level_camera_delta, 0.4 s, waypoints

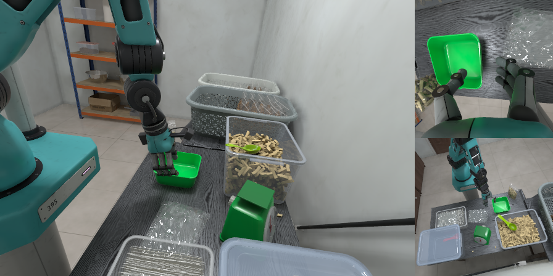R -67 358 500, 29 95 15, -9 18 -98, 50, tips 0 -37 122, 19 27 123, 0 28 123, -19 27 123. Camera 1216, 5 46 88, 99 -10 0

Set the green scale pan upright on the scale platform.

R495507503506501504485t500509500i500497499m500495500r500496500
